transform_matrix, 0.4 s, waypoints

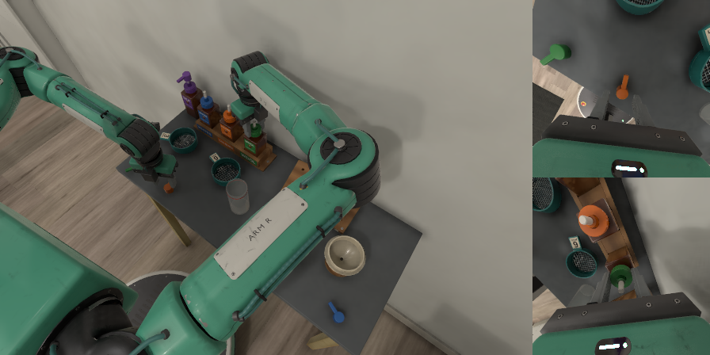R 657 -80 921, 0 0 -100, 93 -37 0, 38. L 417 91 829, 0 0 -100, 33 -94 0, 42. Base. Camera 175 -392 1617, 44 25 -86, 49 -87 0
right matrix: 0.371 0.929 0.002 0.657 0.929 -0.371 -0.004 -0.080 -0.003 0.004 -1.000 0.921; gripper: 0.038
left matrix: 0.945 0.327 -0.004 0.417 0.327 -0.945 0.001 0.091 -0.004 -0.002 -1.000 0.829; gripper: 0.042
base: 0.000 0.000 0.000

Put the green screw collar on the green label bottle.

right matrix: 0.096 0.995 0.002 0.656 0.995 -0.096 -0.003 -0.081 -0.003 0.002 -1.000 0.921; gripper: 0.048
left matrix: 0.945 0.327 -0.004 0.417 0.327 -0.945 0.002 0.091 -0.003 -0.003 -1.000 0.829
